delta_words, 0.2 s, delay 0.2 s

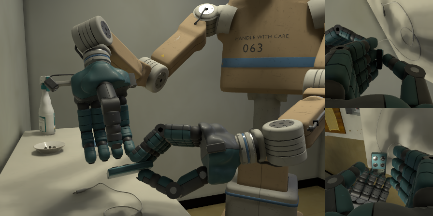R -103 151 555, 23 86 -46, -25 51 83, 62, tips 0 -46 180, 43 42 183, 14 42 183, -14 42 183, -43 42 183. L -27 192 544, -97 21 12, 14 89 -44, 8, tips 0 21 180, 43 -13 184, 14 -13 184, -14 -13 184, -43 -13 184. Camera 302, 0 14 99, 100 0 0

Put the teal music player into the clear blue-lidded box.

R right 3 down 12 near 5 tipaway 0 open 1t500500500i500500500m500500500r500500500l500500500 L right 0 close 8t500487495i500507497m500505498r500505498l500507497
